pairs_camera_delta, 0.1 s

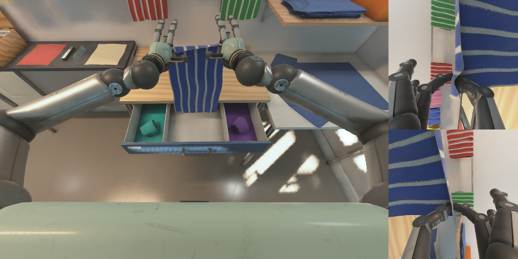R 103 -323 553, -21 -71 67, -1 -68 -73, 0, tips 0 -8 143, 23 78 145, 0 4 143, -23 78 145. L -89 -315 564, 20 -71 68, 0 69 72, 0, tips 0 7 142, 23 -78 145, 0 -5 144, -23 -78 145. Base. Head 0 57. Camera 1451, 0 -54 -84

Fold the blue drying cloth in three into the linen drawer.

R: position x=+0 y=+14 z=+16 rotation rx=-1.1 ry=+0.0 rz=+0.0 thumb thumb_x=+0 thumb_y=+24 thumb_z=-15 index index_x=+0 index_y=+0 index_z=+0 middle middle_x=+0 middle_y=-33 middle_z=-25 | L: position x=+1 y=+15 z=+15 rotation rx=-1.1 ry=+0.0 rz=+0.0 thumb thumb_x=+0 thumb_y=-22 thumb_z=-13 index index_x=+0 index_y=-1 index_z=+0 middle middle_x=+0 middle_y=+35 middle_z=-25 ring ring_x=+0 ring_y=-1 ring_z=+0 | base forward=+0 left=+0 turn_left=+0.0 | head pan=+0.0 tilt=-0.1
